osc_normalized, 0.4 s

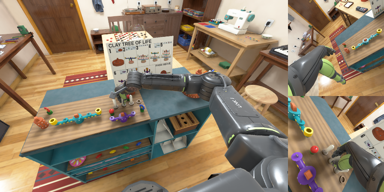R 554 -40 52, 1 -1 -100, 89 46 0, 8, tips 15 35 125, 24 57 125, 7 59 126, -10 40 62, -21 39 56. L 377 399 264, 1 0 -100, -100 0 -1, 96, tips 15 12 123, 21 -106 124, 4 -106 125, -13 -107 122, -28 -104 102. Base. Camera 99 -23 534, 67 -21 -71, -30 -95 0

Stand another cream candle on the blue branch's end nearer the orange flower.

[-0.002, 0.002, 0.067, 0.000, 0.000, 0.000, 1.00, 0.000, 0.000, 0.000, 0.000, 0.000, 0.000, 0.000, 0.000, 0.000, 0.001, 0.003, -0.019, -0.003, -0.001, -0.012, 0.000, 0.000, 0.000, 0.000, 0.000, 0.000, -1.00, 0.000, 0.000, 0.000, 0.000, 0.000, 0.000, 0.000, 0.000, 0.000, 0.000, 0.000, 0.000, 0.000, 0.000, 0.000, 0.000, 0.000, 0.000]
